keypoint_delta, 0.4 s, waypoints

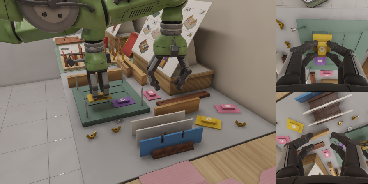R 87 271 588, -1 100 0, -100 -1 -3, 47, tips 18 -32 146, 18 32 146, -18 32 146, -18 -32 146. L -138 335 658, 0 100 0, -37 0 93, 21, tips 18 18 146, 18 -18 146, -18 -18 146, -18 18 146. Base. Camera 407, 0 45 89, 100 1 0

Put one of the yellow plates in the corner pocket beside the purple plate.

R500500500t500500500i500500500m500500500r500500500 L501525492506500486495500513t500488495i500518494m500518494r500482494
